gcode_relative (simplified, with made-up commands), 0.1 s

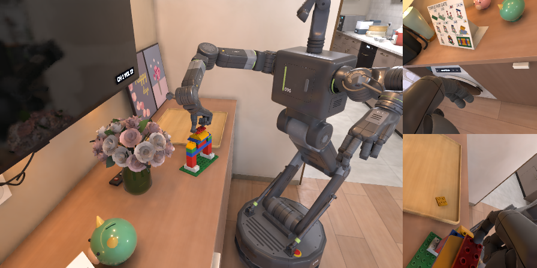R 459 -177 178, 0 0 -100, -91 -41 0, 30, tips 16 17 108, 16 78 108, 6 45 63, -10 43 56, -22 42 50. L 360 420 326, 0 -1 -100, -100 0 0, 77, tips 15 0 124, 24 -93 126, 6 -93 125, -10 -40 66, -21 -39 60. Base. Camera 983 671 692, -47 -75 -47, -84 54 0

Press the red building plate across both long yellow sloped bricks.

T1 G91 G1 X-0.6 Y-0.3 Z-0.4 A0.0 B0.0 C0.0 S14.6
T2 G91 G1 X0.0 Y0.0 Z0.0 A0.0 B0.0 C0.0 S77.2
